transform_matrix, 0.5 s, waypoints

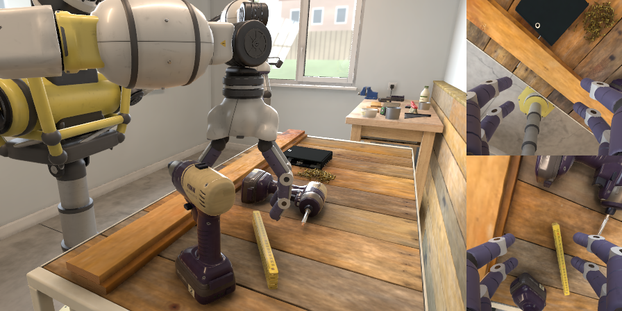R 783 -256 978, 2 0 -100, 97 22 1, 123, tips 29 -74 234, 29 74 235, -29 74 235, -29 -74 235. L 649 250 1093, -1 1 -100, 51 -86 -1, 145, tips 29 90 235, 29 -81 235, -29 -81 235, -29 80 235. Camera 976 -873 1289, -32 90 -30, 94 33 1
right matrix: -0.225 0.974 0.015 0.783 0.974 0.225 -0.002 -0.256 -0.006 0.014 -1.000 0.978; gripper: 0.123; thumb: 0.029 -0.074 0.234; index: 0.029 0.074 0.235; middle: -0.029 0.074 0.235; ring: -0.029 -0.074 0.235
left matrix: 0.858 0.514 -0.005 0.649 0.514 -0.858 0.005 0.250 -0.002 -0.007 -1.000 1.093; gripper: 0.145; thumb: 0.029 0.090 0.235; index: 0.029 -0.081 0.235; middle: -0.029 -0.081 0.235; ring: -0.029 0.080 0.235

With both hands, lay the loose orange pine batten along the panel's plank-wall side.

right matrix: -0.053 0.999 -0.001 0.704 0.999 0.053 0.001 -0.242 0.001 -0.001 -1.000 0.988; index: 0.029 0.075 0.235
left matrix: 0.616 0.787 0.002 0.666 0.787 -0.616 0.004 0.245 0.004 -0.001 -1.000 1.053; gripper: 0.122; thumb: 0.029 0.076 0.235; index: 0.029 -0.066 0.235; middle: -0.029 -0.065 0.235; ring: -0.029 0.064 0.235
